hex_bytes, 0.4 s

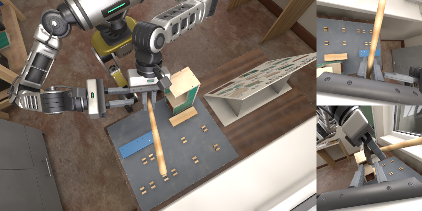R -122 470 207, 93 31 19, 21 0 -98, 29. L -59 478 176, -9 87 -48, -96 -21 -20, 13. Base. Camera 806, -6 94 34, 100 6 0

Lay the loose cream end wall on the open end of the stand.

7F680F8967FD80E7FABC9800800800800800800FFF800800800
